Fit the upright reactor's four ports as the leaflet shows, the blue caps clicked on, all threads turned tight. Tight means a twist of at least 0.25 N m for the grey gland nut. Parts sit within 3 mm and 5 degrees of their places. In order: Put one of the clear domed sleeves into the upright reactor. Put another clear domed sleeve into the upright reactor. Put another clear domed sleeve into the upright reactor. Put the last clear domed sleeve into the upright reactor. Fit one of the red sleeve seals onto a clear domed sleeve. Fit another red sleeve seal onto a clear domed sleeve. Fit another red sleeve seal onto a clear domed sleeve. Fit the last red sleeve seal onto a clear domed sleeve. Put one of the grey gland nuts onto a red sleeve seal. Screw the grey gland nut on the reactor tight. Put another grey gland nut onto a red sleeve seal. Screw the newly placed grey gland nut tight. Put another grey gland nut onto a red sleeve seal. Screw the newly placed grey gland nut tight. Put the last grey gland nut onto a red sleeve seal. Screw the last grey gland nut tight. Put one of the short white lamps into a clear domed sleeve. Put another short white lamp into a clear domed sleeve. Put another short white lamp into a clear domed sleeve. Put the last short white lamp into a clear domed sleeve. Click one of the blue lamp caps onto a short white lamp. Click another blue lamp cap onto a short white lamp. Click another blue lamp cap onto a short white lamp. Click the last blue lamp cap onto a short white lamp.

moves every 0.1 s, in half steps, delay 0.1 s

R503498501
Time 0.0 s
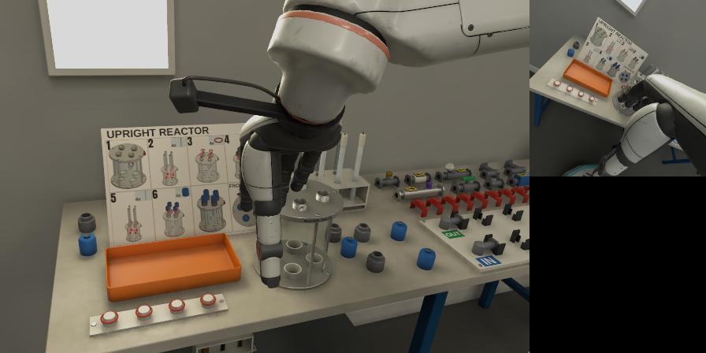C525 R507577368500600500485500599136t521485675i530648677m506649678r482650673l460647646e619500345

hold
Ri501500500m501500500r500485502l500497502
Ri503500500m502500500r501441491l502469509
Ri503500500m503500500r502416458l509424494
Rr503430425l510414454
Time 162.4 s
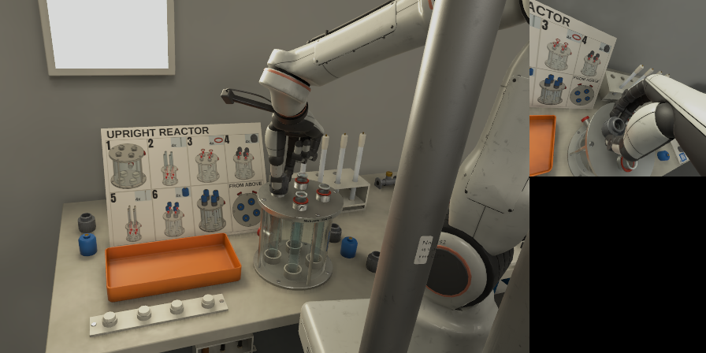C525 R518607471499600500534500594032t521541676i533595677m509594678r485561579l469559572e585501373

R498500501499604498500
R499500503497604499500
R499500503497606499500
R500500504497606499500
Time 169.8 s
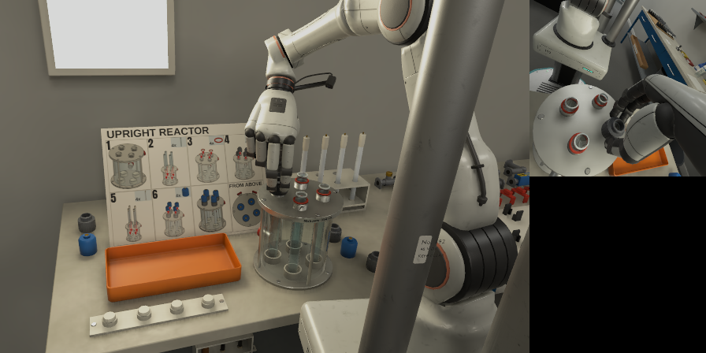C525 R518607471500600499487499401040t520536676i534597678m509597678r486560580l469559572e560511418

R501480497502440499500t501499500r500500507l501498508
R499492498502412499500t501500500r500499504l501499505
R499498498499400498500r500500503l501500504
R499500498499398498500r500500503l501500502
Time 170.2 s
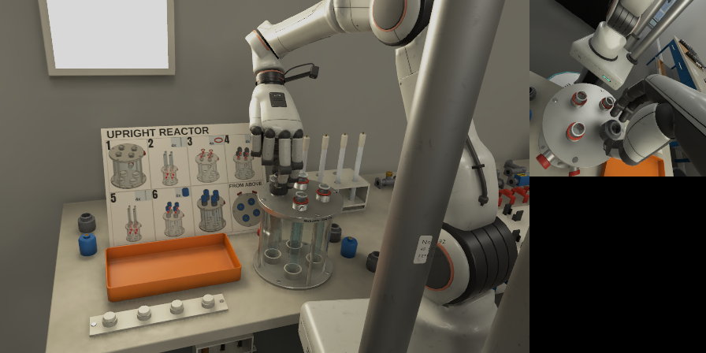C525 R518604471498600500540501408046t521533676i534600678m509600678r486558588l469556581e554511415

R499500498501400497500r500500503l500500502
R501498497501398497500r500500503l500500502
R501496497501400497500l500500502
R501496497501398497500r500499502
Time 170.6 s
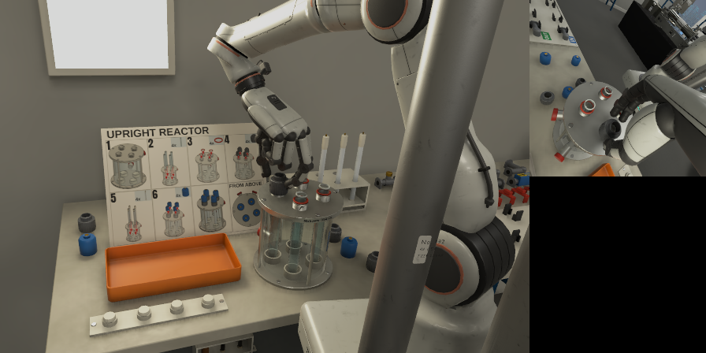C525 R518604471499600499593501462046t521533676i534600678m509600678r486558592l469556583e554507405

R501496497501398497500l501499501
R501496497502398499500r500499501
R504496498503400501500
R503498496503398501500
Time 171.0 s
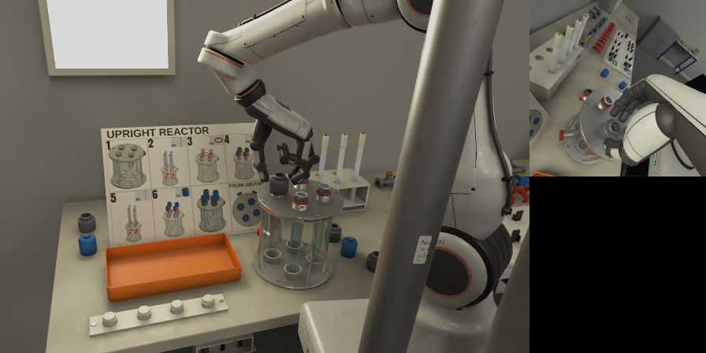C525 R518604471500600499592501538046t521533676i534600678m509600678r486557593l470555585e566502390

R501498497503398501500
R501498497503400501500
R503508496503422501500
R504518498503452501500t500502500i500498500m500498500
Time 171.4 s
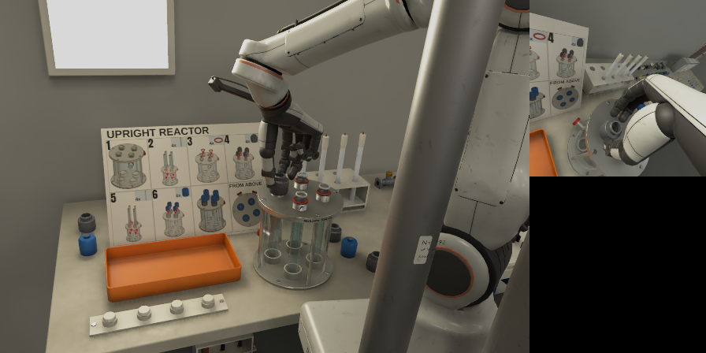C525 R518604471500600499548501588046t521533676i534600678m509600678r486557594l470555585e580500379

R502516499501476502500t500504500i500495500m500495500
R502506499501494502500t500504500
R502498499501504502500t500504500i500495500m500495500
Rt500503500i499500500m500495500
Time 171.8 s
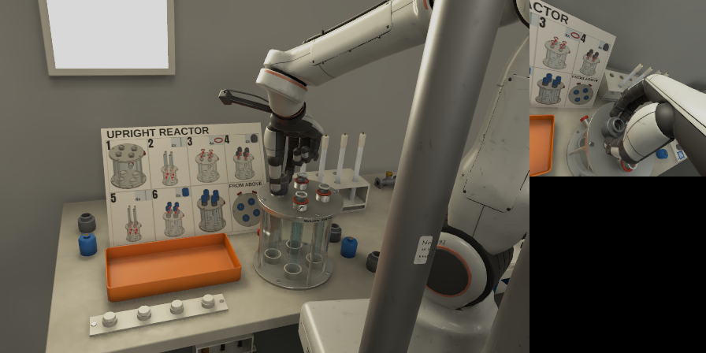C525 R518607471500600500527500596039t521536676i534596678m508596678r486557594l470555585e584501374

R500498500500508500500t500503500i499500500m501500500
R500500500500520500500i499497499m500498499
R500500500500550500500t501513497i499490498m500493497r500500497l500501497
R502500499500584500500t503522494i499486497m499487496r500500496l501501496
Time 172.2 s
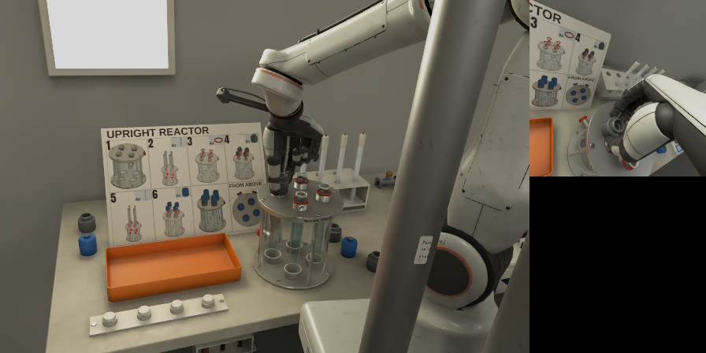C525 R518607471500600500535500594037t521538677i534596678m509596678r486557594l470555585e582500376

R500500500500602500500t503527492i498485496m499486495r500500496
R500500500499606498500t504529491i498484496m499486495r500500496l501501496
R501500502497606499500r500500496
R501500502497606499500r500501496l501501497
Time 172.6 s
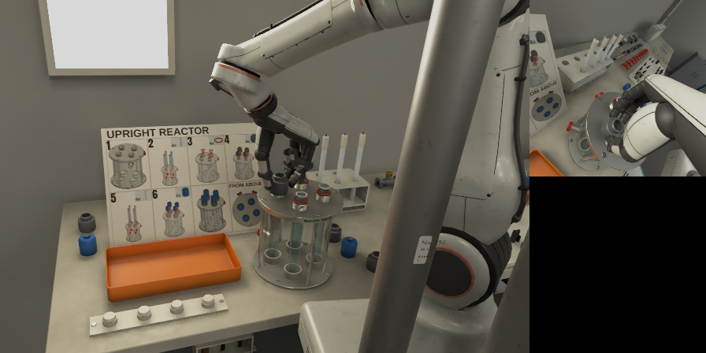C525 R518607471500600501592500538033t521540676i534594678m508593678r486557588l470557579e561503394

R501500502497608499500r500501496l500501497
R503502501498606501500
R504502503499606503500r500501496l500501497
R504502503497608504500
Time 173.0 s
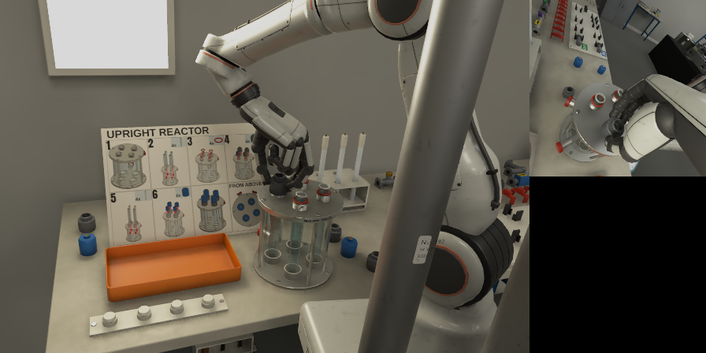C525 R518607471500600501591500459033t521539676i534594678m508593678r486558584l470558576e551510410

R503502501497608504500r499501497l500501497
R504502500499606503500
R504502500499608503500r499502498
R504502500499604503500
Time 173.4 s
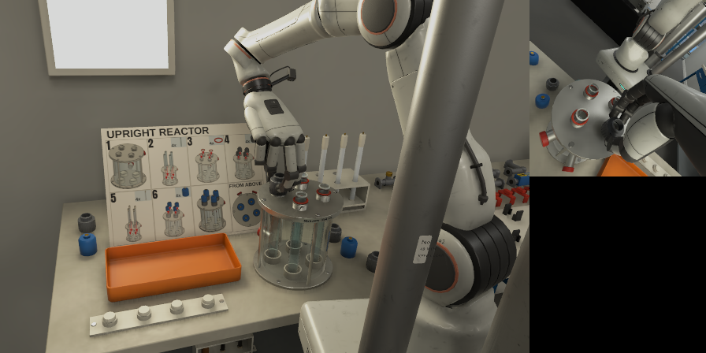C525 R518607471501600501531500405033t521539676i534594678m508593678r486559580l469559573e555512418

R504500500500570504500
R504500500500528504500
hold
hold
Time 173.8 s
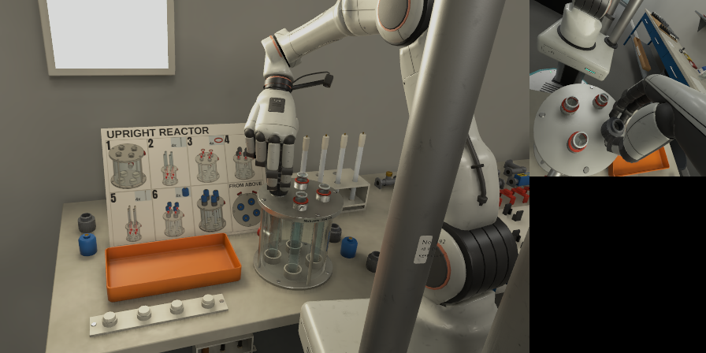C525 R518607471501600499490499401033t521539676i534594678m508593678r485560580l469559572e559511418

R504500498501500502500t502517495i498491497m500492497
R504500498501502502500t500503500i500498500m500499500
R504500498501504502500t500499500i500501500m500501500
Rt500499500i500502500m500501500
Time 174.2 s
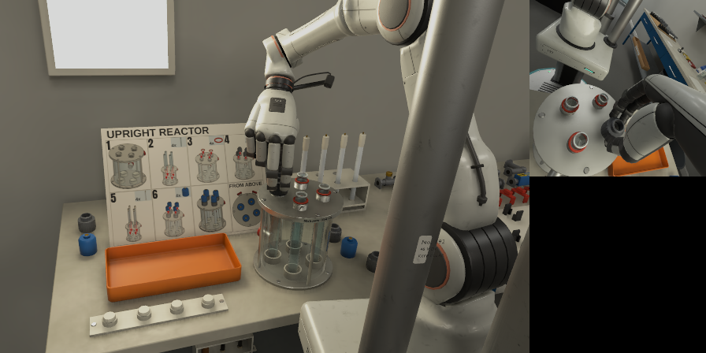C525 R518607471500600499489499401034t521539676i534594678m508593678r485560580l469559572e560511418

R503500501500502500500t500499500i500502500m500502500
R502498499t501498500i500503500m500502500
R504488498502488499500t501495500i500505500m500505500r500499502l501498503
R503476496503466501500t501496500r500499505l501497504
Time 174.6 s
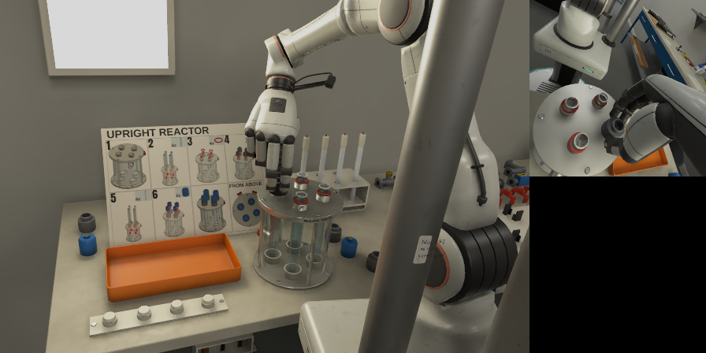C525 R518607471500600499489499401040t521536677i534598678m508596678r485560580l469559572e560511417

R500480496501436502500t500498500i500502500m501503500r501496507l501497508
R501492497500412500500r500498508l500499505
R499500498499400498500r500500506
R499500498500396496500r500501505l501500502
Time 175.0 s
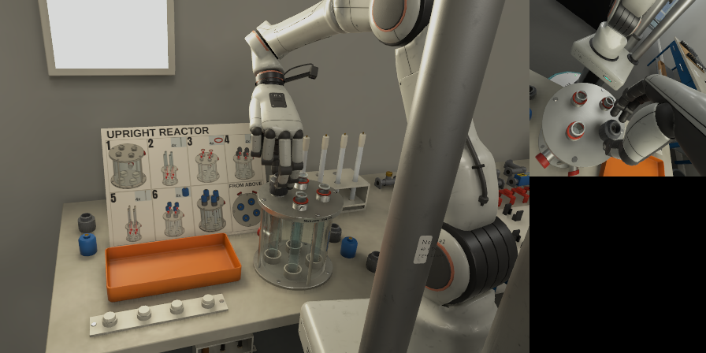C525 R518604471498600500540501409047t521533677i534601678m509600678r486557588l469556580e554511415

R501498497500396496500r500500503l501500502
R501496497501398497500r500500503l501500502
R501498497501398497500r500500502l500500503
R502498499501398497500
